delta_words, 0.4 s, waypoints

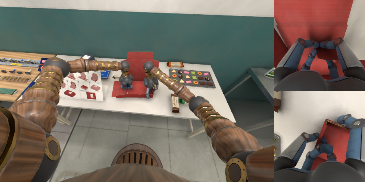R 147 798 569, 21 98 -5, -86 21 46, 5, tips 0 -11 180, 89 -1 179, 3 14 179, 27 1 109. L -93 819 625, 1 100 6, -70 -4 72, 13, tips 0 15 173, 15 0 173, -1 -17 173, -15 0 174. Base. Head 5 55. Camera 1684, 0 82 57, 100 0 0

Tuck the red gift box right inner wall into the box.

R right 3 down 13 away 2 tipleft 1 close 5t500514492i501501500m493489494r496501512 L left 4 down 14 away 1 tipaway 0 open 12t500506504i507499504m501495504r495500503 E500500
